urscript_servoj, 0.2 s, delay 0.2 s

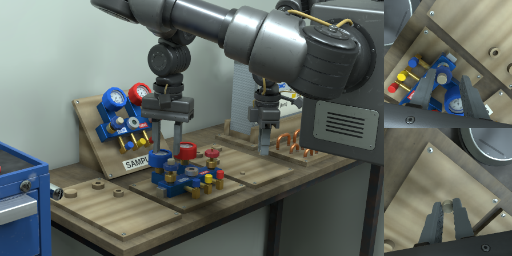R joints 99 26 -117 129 -67 -8 149, 391 -189 61, 0 0 -100, -66 75 0, 16. L joints 106 15 -113 108 -67 9 110, 483 113 121, 0 0 -100, 95 32 0, 37. Torso joints 677. Base. Camera -340 1237 595, 53 -79 -29, -82 -57 4
servoj([1.7271, 0.4480, -2.0422, 2.2576, -1.1700, -0.1372, 2.5993]) # right
rq_move(218) # right
servoj([1.8449, 0.2591, -1.9787, 1.8788, -1.1710, 0.1529, 1.9217]) # left
rq_move(170) # left
set_torso([0.677])
set_base([0.000, 0.000, 0.0000])

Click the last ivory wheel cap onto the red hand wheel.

servoj([1.7828, 0.2269, -1.9459, 2.0245, -1.1912, 0.0473, 2.6189]) # right
rq_move(237) # right
servoj([1.8648, 0.4099, -2.0275, 1.9436, -1.1596, 0.1311, 1.7476]) # left
rq_move(112) # left
set_torso([0.678])
set_base([0.000, 0.000, -0.0003])
